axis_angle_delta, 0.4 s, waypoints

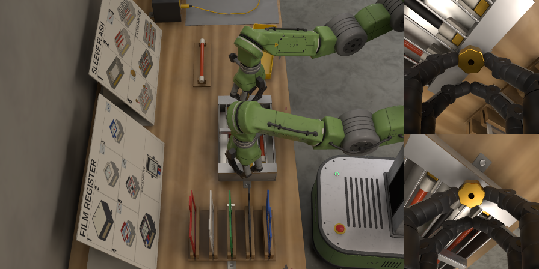R 542 8 81, 0 0 -100, -72 -69 0, 22, tips 19 -19 146, 18 19 147, -18 6 142, -18 -6 142. L 546 254 79, 0 0 -100, -67 74 0, 22, tips 18 18 147, 18 -20 146, -18 -7 142, -18 5 142. Base. Camera 540 963 1349, 9 -54 -84, -99 -9 -4

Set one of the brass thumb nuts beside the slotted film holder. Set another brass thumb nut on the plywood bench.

right position: -0.5 -1.5 0.0; rotation: 0.00 0.00 1.00 51.2; gripper: 0.7; thumb: 0.0 1.3 -0.5; index: 0.0 -2.0 -0.8; middle: 0.0 -0.6 -0.3; ring: 0.0 0.6 -0.3
left position: -1.4 0.5 0.1; rotation: 0.00 0.00 1.00 49.9; gripper: 0.7; thumb: 0.1 -1.5 -0.6; index: 0.0 2.1 -0.8; middle: 0.0 0.6 -0.3; ring: 0.0 -0.7 -0.4
base: 0.0 0.0 0.0
